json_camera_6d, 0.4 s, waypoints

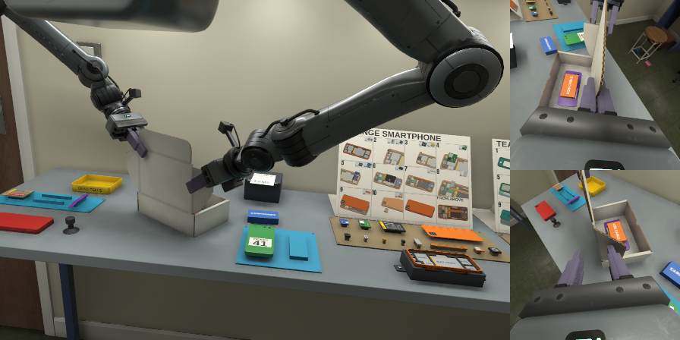R -131 33 836, -69 35 63, 60 -21 77, 45. L -298 -52 942, 61 74 -26, -59 21 -78, 6. Base. Camera 458, 7 -95 -31
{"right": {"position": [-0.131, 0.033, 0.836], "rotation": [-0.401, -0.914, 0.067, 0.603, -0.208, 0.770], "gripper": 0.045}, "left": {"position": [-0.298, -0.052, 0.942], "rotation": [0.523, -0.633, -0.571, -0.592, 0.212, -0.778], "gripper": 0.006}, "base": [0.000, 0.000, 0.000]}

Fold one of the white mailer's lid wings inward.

{"right": {"position": [-0.166, 0.005, 0.858], "rotation": [-0.398, -0.915, 0.061, 0.599, -0.209, 0.773], "gripper": 0.045}, "left": {"position": [-0.296, -0.052, 0.939], "rotation": [0.517, -0.634, -0.575, -0.603, 0.207, -0.770], "gripper": 0.000}, "base": [0.000, 0.000, 0.000]}
